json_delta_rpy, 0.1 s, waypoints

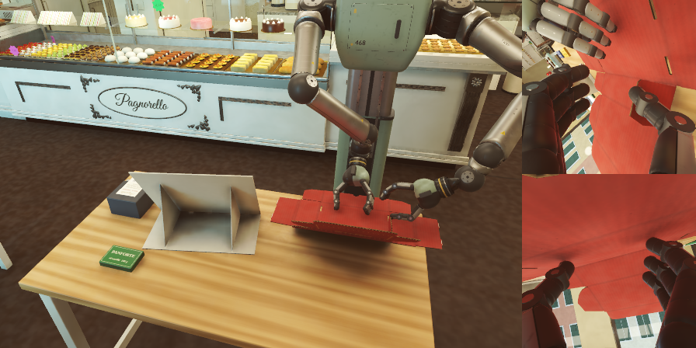R 473 -7 830, 81 0 -59, 12 98 17, 84, tips 0 -52 145, 23 50 147, 0 50 147, -23 50 147. L 526 111 899, 1 -82 -57, 53 48 -69, 47, tips 0 33 145, 23 -31 147, 0 -31 147, -23 -31 147. Base. Camera 1522 0 1642, -80 -25 -55, -28 96 -3

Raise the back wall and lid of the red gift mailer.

{"right": {"position": {"x": 9.6, "y": 2.8, "z": 15.0}, "rotation": {"roll": 0.9, "pitch": 9.1, "yaw": 1.1}, "thumb": {"thumb_x": 0.0, "thumb_y": -0.2, "thumb_z": 0.0}, "index": {"index_x": 0.0, "index_y": -0.2, "index_z": 0.2}, "middle": {"middle_x": 0.0, "middle_y": 0.1, "middle_z": 0.0}, "ring": {"ring_x": 0.0, "ring_y": 0.1, "ring_z": -0.1}}, "left": {"position": {"x": -24.8, "y": 13.6, "z": 10.0}, "rotation": {"roll": -1.6, "pitch": 8.2, "yaw": 8.4}, "thumb": {"thumb_x": 0.0, "thumb_y": -0.3, "thumb_z": -0.8}, "index": {"index_x": 0.0, "index_y": -0.3, "index_z": 0.1}, "middle": {"middle_x": 0.0, "middle_y": -0.3, "middle_z": 0.1}, "ring": {"ring_x": 0.0, "ring_y": -0.3, "ring_z": 0.1}}, "base": {"forward": -0.4, "left": -0.1, "turn_left": 0.0}}
